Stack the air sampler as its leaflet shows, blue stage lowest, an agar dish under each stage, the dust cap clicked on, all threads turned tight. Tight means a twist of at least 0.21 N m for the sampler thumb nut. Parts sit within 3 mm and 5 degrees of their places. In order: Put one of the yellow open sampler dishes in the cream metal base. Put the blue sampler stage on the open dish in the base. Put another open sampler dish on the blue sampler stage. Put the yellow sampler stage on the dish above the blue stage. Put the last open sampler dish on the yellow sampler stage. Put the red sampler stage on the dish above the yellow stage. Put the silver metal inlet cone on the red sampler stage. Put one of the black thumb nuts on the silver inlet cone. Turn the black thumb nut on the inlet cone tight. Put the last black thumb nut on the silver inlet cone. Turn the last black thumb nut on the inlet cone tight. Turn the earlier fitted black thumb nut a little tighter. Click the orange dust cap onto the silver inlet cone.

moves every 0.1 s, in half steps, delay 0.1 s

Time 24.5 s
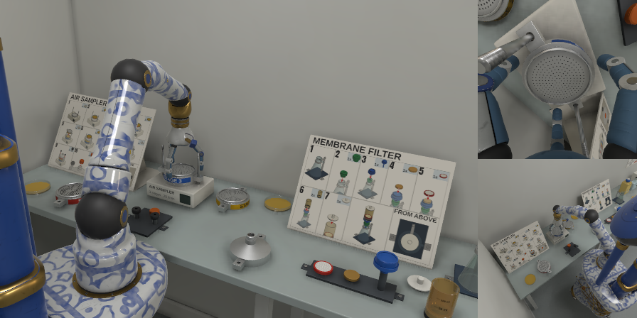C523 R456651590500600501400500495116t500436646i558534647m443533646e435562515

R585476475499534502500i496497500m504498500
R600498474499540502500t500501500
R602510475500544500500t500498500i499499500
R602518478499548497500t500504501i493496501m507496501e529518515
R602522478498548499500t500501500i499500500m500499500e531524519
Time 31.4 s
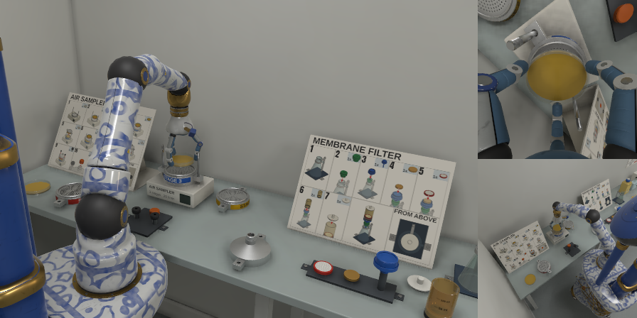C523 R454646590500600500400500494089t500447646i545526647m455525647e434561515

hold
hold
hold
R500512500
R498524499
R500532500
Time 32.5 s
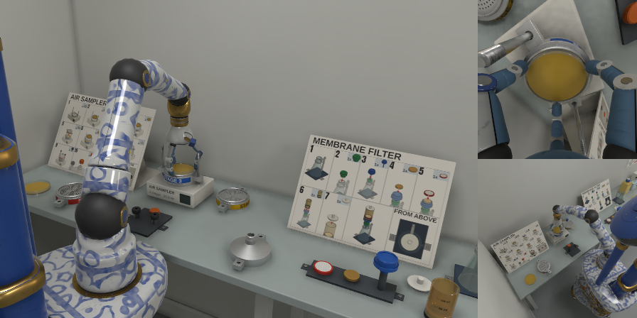C523 R454654590500600500400500494089t500446646i545525647m455525647e434563517

Rt500508500i490494499m511495499
hold
Rt500506500i492495499m508496499
R500502500t500502500i497498500m503498500
R500500500500500500500t500499500i500501500m499500500
Rt500499500i501501500m499500500
Rt500498500i502501500m498501500
Rt500498500i502501500m498501500
Rt500495500i505503500m495503500
Rt500497500
Ri503502500m497502500
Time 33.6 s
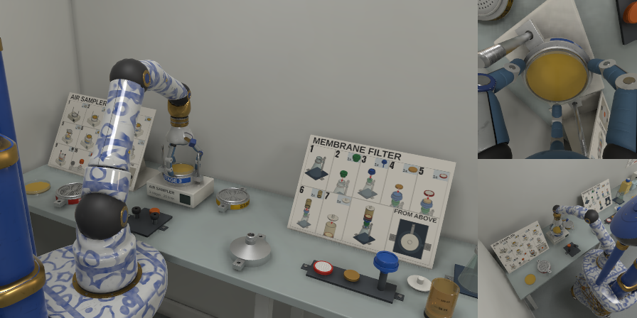C523 R454654590500600500400500494100t500441647i550528647m450528647e434563517

R500496500i501501500m499502500
R500482500t500494500i505504500m495504500
R504466498t500488500i510506500m490506500
R526454494499508497500t500488500i510506500m490506500
R552452487498516499500
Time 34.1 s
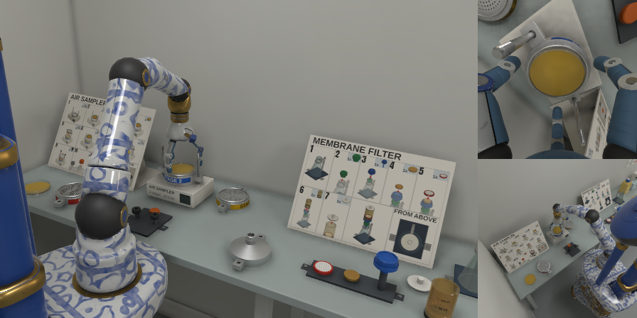C523 R456648590500600500400500496121t500431647i559534647m441534647e435561515

R581476480500524500500
R599508476500530500500
R603534476500532500500e533516513
R600548478500532500500e533522520
R592558478500532500500
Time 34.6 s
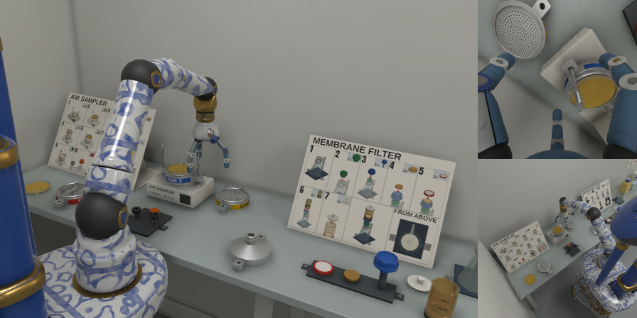C523 R483652584500600500403500525127t500428647i561535647m438536647e443564516

R590564479501532498500
R576566481501528498500
R561562486501522498500
R541548489501516498500
R521532495500510500500
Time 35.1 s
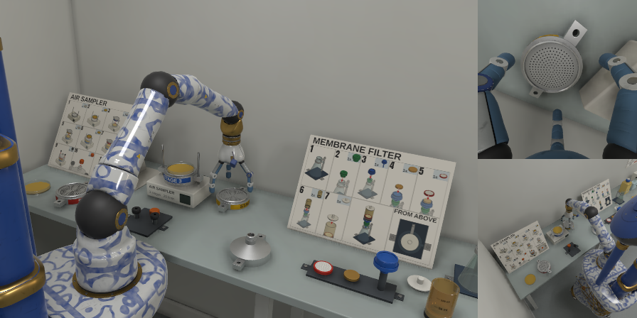C523 R500668580500600500411500545127t500428647i561535647m438536647e453572521

R507516497
hold
hold
hold
R499510502t500502500i499499500m501499500
R498522503t500505501i496498501m504497501
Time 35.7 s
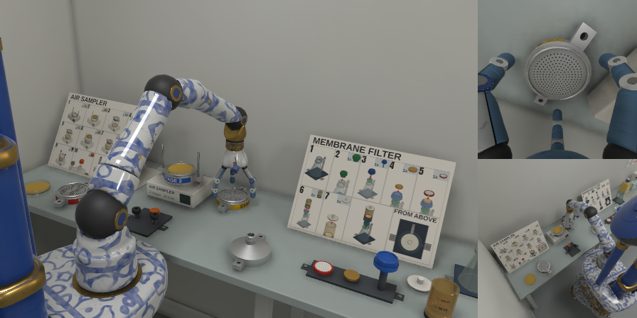C523 R500669580500600500411500546127t500428647i561535647m438536647e454573522

R499526502t500502500i499499500m501499500
R500524500501500498500t500504501i496498501m504498501
R500520500t500500499i500500499m500500499
R499518502t500503499i497499499m503499499
R500512500t500503499i498499499m502499499
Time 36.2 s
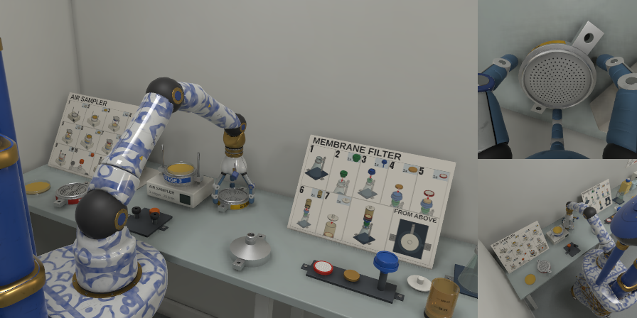C523 R500675580500600500411500546119t500432647i558533647m442533647e454576524

Rt500502500i498499500m503499500
Rt500510501i486492501m514492501
Rt500500501i498499500m502499500
Rt500499500
Rt500507501i489494501m512493501
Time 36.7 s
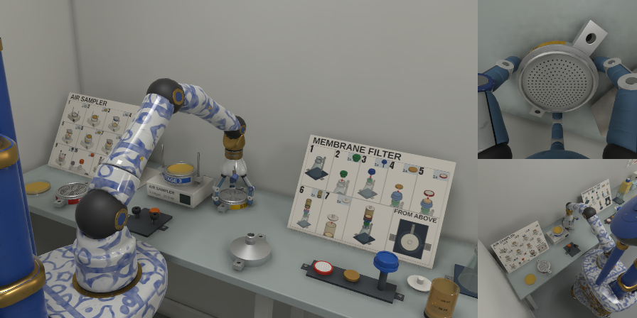C523 R500677580500600500411500546111t500436647i555531647m445532647e455576524

Rt500518500i476486499m524486499
Rt500525499i468481497m533481497
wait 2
R500484500i469483496m531482496
R500464500
R500440500
R500418500e486476485
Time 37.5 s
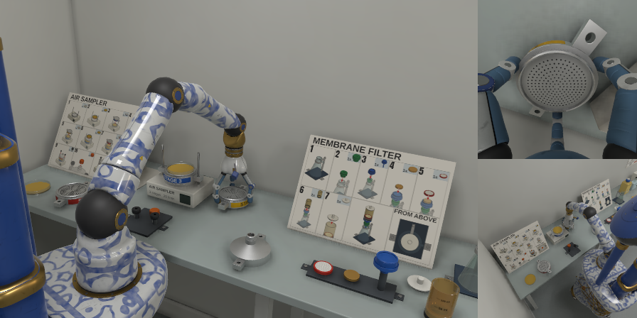C523 R500672580500600500411500546108t500437647i553530647m447531647e454573522

R499402502
R499394502
R500392500
R496394499499504502500
R472404510499524502500
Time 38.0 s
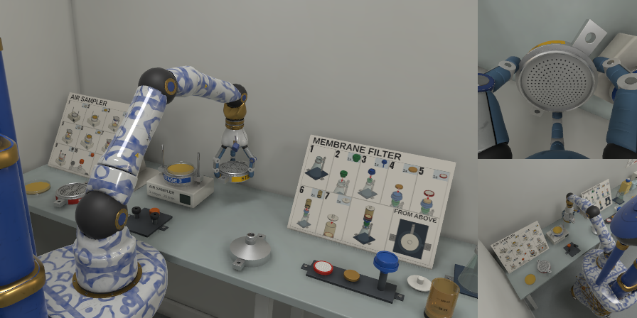C523 R500645580501600501411500546108t500437647i553530647m447531647e451566516

R443418519500548500500
R422438526500570500500
R413452528500584500500
R413466528502588501500
R413474528502590501500e448498508
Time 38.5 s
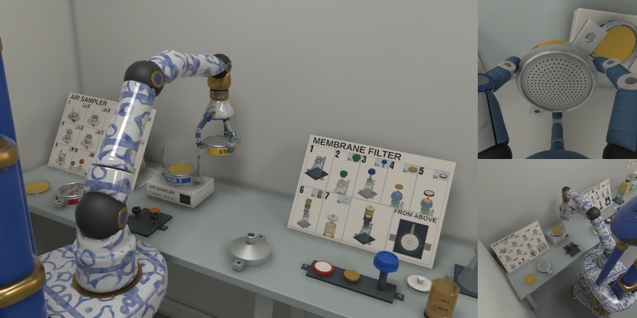C523 R482627586501600500450500586108t500437647i553530647m447530647e439563516

R414484526502592501500e447502510
R414494526502590501500e450502509
R422508522502582501500
R434518518501572503500
R459522513499550502500
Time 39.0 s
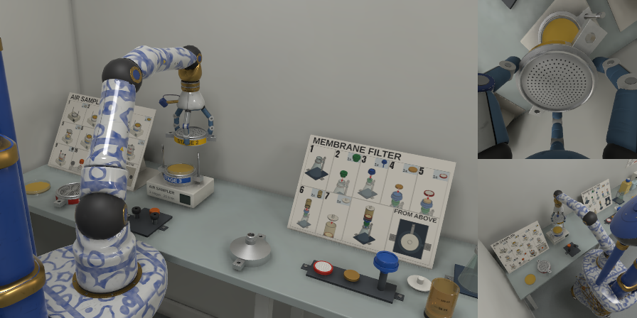C523 R460626592501600500527500596108t500437647i553530647m447530647e427564518

R481522506500528500500
R494512501
R498502499
hold
hold
